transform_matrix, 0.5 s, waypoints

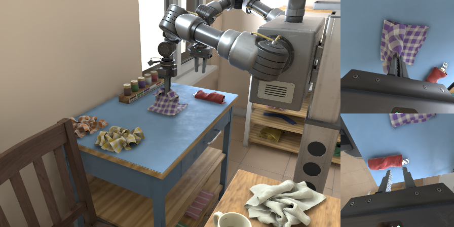R 502 -210 923, 0 0 -100, 100 1 0, 30. L 578 1 866, 0 0 -100, 0 -100 0, 3. Base. Camera -118 1179 1385, 45 -78 -43, -87 -50 -1
right matrix: -0.006 1.000 0.001 0.502 1.000 0.006 -0.002 -0.210 -0.002 0.001 -1.000 0.923; gripper: 0.030
left matrix: 1.000 0.004 -0.002 0.578 0.004 -1.000 0.003 0.001 -0.002 -0.003 -1.000 0.866; gripper: 0.003
base: 0.000 0.000 0.000

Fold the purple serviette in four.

right matrix: -0.006 1.000 0.001 0.502 1.000 0.006 -0.002 -0.209 -0.002 0.001 -1.000 0.923
left matrix: 1.000 0.004 0.002 0.580 0.004 -1.000 0.002 -0.024 0.002 -0.002 -1.000 0.837; gripper: 0.006
